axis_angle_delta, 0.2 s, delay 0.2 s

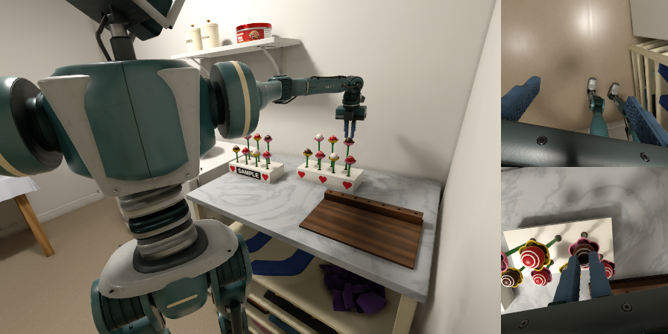R 233 -777 225, 6 -10 -99, -84 -55 0, 13. L 473 317 269, 0 0 -100, 0 -100 0, 110. Base. Camera -513 -33 508, 87 -32 -38, -38 -92 -8

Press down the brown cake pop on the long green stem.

right position: 0.0 0.0 -0.6
left position: 0.0 0.0 0.0
base: 0.0 0.0 0.0
